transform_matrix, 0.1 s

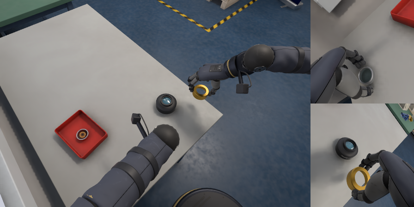R 559 -181 944, 0 0 -100, 85 53 0, 53, tips 15 13 124, 23 80 125, 6 80 125, -11 43 56, -22 42 51. L 474 189 871, 0 0 -100, 4 -100 0, 53, tips 15 -12 125, 24 -80 126, 6 -79 126, -10 -40 66, -21 -39 60. Camera 376 189 1458, 40 -32 -86, -59 -81 3
right matrix: -0.533 0.846 0.002 0.559 0.846 0.533 -0.004 -0.181 -0.005 0.000 -1.000 0.944; gripper: 0.053; thumb: 0.015 0.013 0.124; index: 0.023 0.080 0.125; middle: 0.006 0.080 0.125; ring: -0.011 0.043 0.056; little: -0.022 0.042 0.051
left matrix: 0.999 0.037 0.002 0.474 0.037 -0.999 -0.001 0.189 0.002 0.001 -1.000 0.871; gripper: 0.053; thumb: 0.015 -0.012 0.125; index: 0.024 -0.080 0.126; middle: 0.006 -0.079 0.126; ring: -0.010 -0.040 0.066; little: -0.021 -0.039 0.060

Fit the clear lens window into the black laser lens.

right matrix: -0.535 0.845 0.002 0.559 0.845 0.535 -0.003 -0.181 -0.003 0.000 -1.000 0.944; gripper: 0.038; thumb: 0.015 0.031 0.122; index: 0.022 0.072 0.124; middle: 0.006 0.072 0.124; ring: -0.010 0.043 0.056; little: -0.022 0.041 0.051
left matrix: 0.999 0.038 0.003 0.474 0.038 -0.999 -0.002 0.189 0.003 0.002 -1.000 0.868; gripper: 0.050; thumb: 0.015 -0.011 0.125; index: 0.024 -0.079 0.126; middle: 0.006 -0.078 0.126; ring: -0.010 -0.040 0.065
